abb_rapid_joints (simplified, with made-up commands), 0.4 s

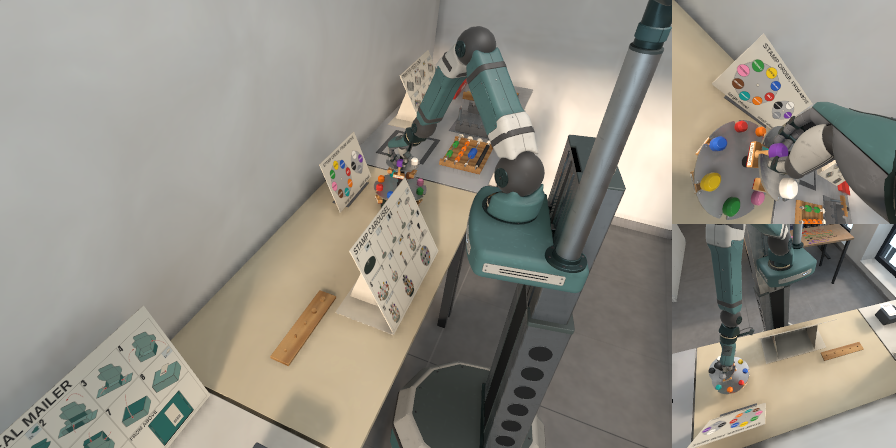R joints 52 41 114 -16 -27, 401 -445 226, -14 -27 -95, 86 -51 1, 20, tips 15 29 125, 24 64 125, 7 65 126. Torso joints 796. Base. Camera 232 1127 1139, 20 -77 -61, -97 -26 1
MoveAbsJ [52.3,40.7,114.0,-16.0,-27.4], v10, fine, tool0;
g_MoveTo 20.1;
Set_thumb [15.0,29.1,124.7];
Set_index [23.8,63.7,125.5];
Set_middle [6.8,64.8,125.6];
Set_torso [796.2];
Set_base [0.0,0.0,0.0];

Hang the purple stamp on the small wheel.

MoveAbsJ [52.6,41.1,114.2,-16.3,-27.4], v20, fine, tool0;
g_MoveTo 5.1;
Set_thumb [15.3,41.1,121.7];
Set_index [22.9,58.9,124.3];
Set_middle [6.5,58.0,123.0];
